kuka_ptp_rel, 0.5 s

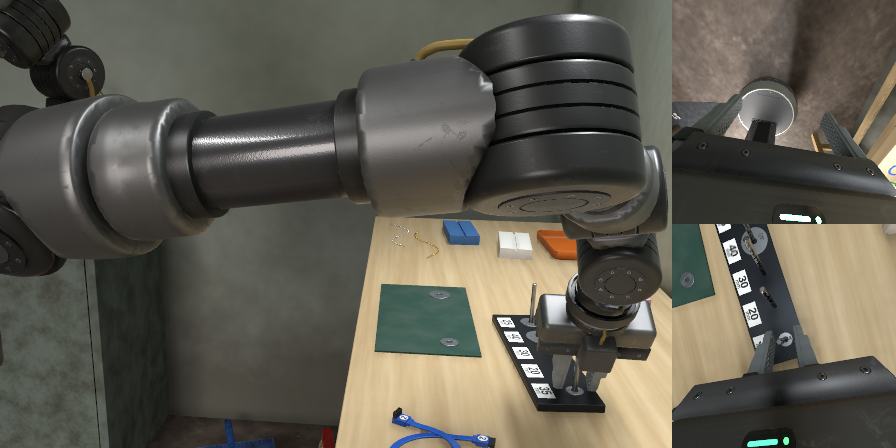R joints 34 105 -57 92 -37 16 86, 393 -715 28, 50 4 -87, 9 -100 0, 27. L joints 139 -14 -130 97 -30 41 -154, 454 -51 144, 0 0 -100, 0 -100 0, 110. Torso joints 600. Camera -375 -604 399, 94 21 -26, 22 -97 1

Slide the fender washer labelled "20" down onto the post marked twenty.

R: PTP_REL {A1 -0.04, A2 -0.17, A3 -0.25, A4 -0.12, A5 0.25, A6 -0.04, A7 -0.06}
R: GRIP(9.6)
L: PTP_REL {A1 -0.01, A2 -0.03, A3 -0.01, A4 -0.05, A5 0.00, A6 0.03, A7 -0.01}
